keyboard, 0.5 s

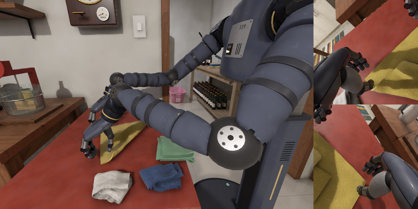R -265 320 609, 2 100 2, -84 2 -55, 37, tips 15 21 125, 21 73 125, 4 73 125, -12 73 122, -28 76 109. L -202 321 419, 5 100 0, 99 -5 13, 33, tips 15 -24 124, 21 -71 126, 4 -72 125, -13 -72 121, -27 -74 110. Base. Camera 1161, -1 35 94, 100 3 0

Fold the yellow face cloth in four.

R> a1 f15 s1 l1 L> d2 f14 w1
